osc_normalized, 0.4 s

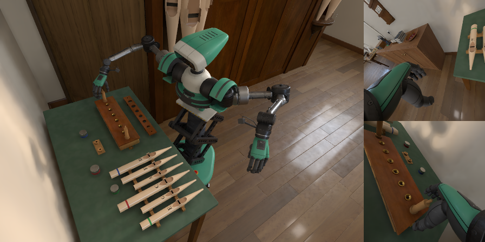R 395 -550 125, 6 4 -100, 94 33 6, 89, tips 15 -5 124, 21 98 126, 4 100 125, -12 98 121, -27 93 108. L 303 537 283, 0 -1 -100, -87 -49 0, 62, tips 15 -9 125, 21 -85 126, 4 -86 125, -12 -86 122, -26 -84 111. Base. Camera 964 640 1093, -56 -44 -70, -67 74 6

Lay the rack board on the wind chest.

[-0.037, 0.042, 0.451, -0.030, 0.022, 0.081, -0.53, 0.001, 0.044, 0.003, -0.001, -0.027, 0.000, 0.000, -0.026, -0.001, 0.001, -0.015, 0.001, 0.000, 0.000, 0.000, 0.000, 0.000, 0.000, 0.000, 0.000, 0.000, -0.28, 0.000, 0.000, 0.000, 0.000, 0.000, 0.000, 0.000, 0.000, 0.000, 0.000, 0.000, 0.000, 0.000, 0.000, 0.000, 0.000, 0.000, 0.000]
